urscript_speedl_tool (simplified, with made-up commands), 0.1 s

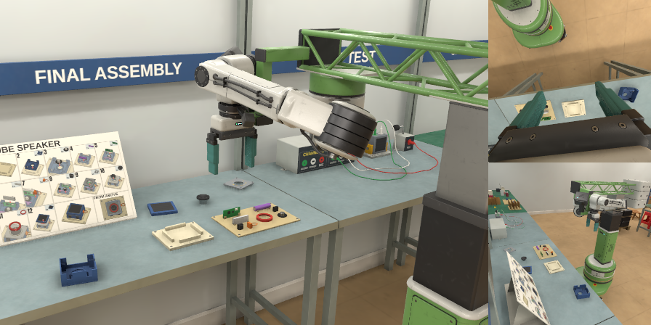R -19 400 1185, 0 100 0, -82 0 -57, 94. Base. Camera 732, 1 31 95, 100 -3 0

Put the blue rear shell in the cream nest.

speedl(in_tool([-0.046, 0.081, 0.059, 0.00, 0.00, 0.44]), a=5)
rq_move(109)
set_base([0.000, 0.000, 0.00])
